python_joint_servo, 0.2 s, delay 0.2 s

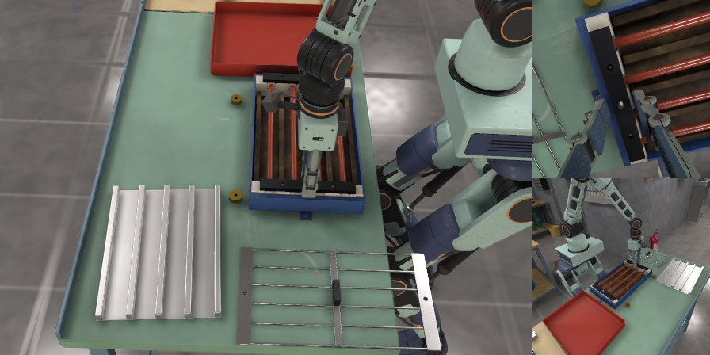R joints -6 29 29 122 -24 34 52, 376 208 63, 0 1 -100, 0 -100 -1, 35. Torso joints 326. Base. Camera 476 982 941, -2 -66 -75, -100 -2 4
arm.servo_j([-0.101, 0.513, 0.506, 2.129, -0.422, 0.595, 0.906])
arm.gripper.move(0.035)
torso.move(0.326)
base.move(0.000, 0.000, 0.000)

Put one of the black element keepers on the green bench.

arm.servo_j([-0.102, 0.513, 0.506, 2.129, -0.423, 0.595, 0.907])
arm.gripper.move(0.013)
